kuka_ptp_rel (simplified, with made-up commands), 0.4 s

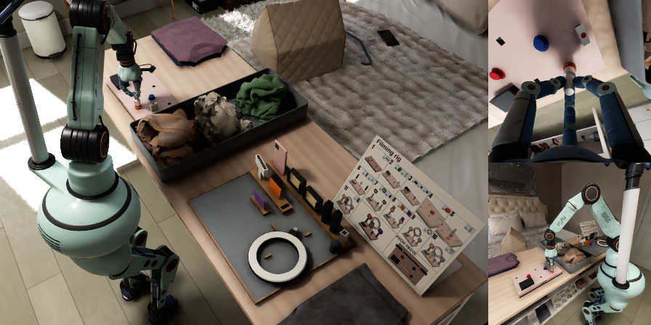R joints -35 25 109 -8 39 -152, 373 268 914, 1 1 -100, -97 -22 -1, 12, tips 0 -15 146, 12 7 146, -11 7 146. Torso joints 266. Base. Camera -498 -999 2098, 53 42 -74, 62 -78 -1

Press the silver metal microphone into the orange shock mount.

PTP_REL {A1 -0.08, A2 0.63, A3 0.12, A4 -0.41, A5 -0.72, A6 0.43}
GRIP(0.0)
